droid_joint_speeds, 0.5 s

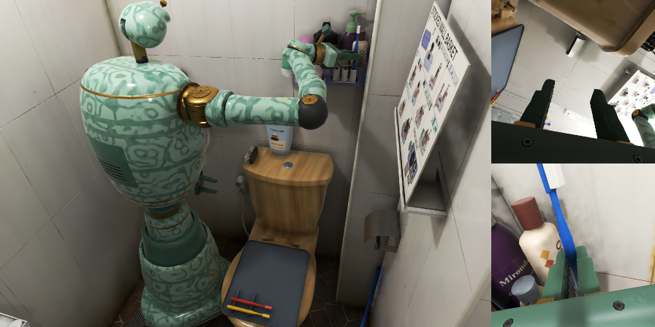R joints 105 80 -83 120 53 -106 -68, 525 -525 803, 70 -69 -17, -70 -71 -1, 11. L joints 6 6 -36 45 151 -77 160, 263 -31 215, 16 -99 1, 26 5 96, 45. Torso joints 324. Base. Camera -608 -885 1228, 64 49 -60, 56 -83 -7

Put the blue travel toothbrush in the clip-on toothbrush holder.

[-0.02, 0.01, -0.01, 0.01, -0.02, 0.01, 0.02, 1.00, 0.00, 0.00, 0.00, 0.00, 0.00, 0.00, 0.00, 0.59, 0.000, 0.000, 0.000, 0.000]
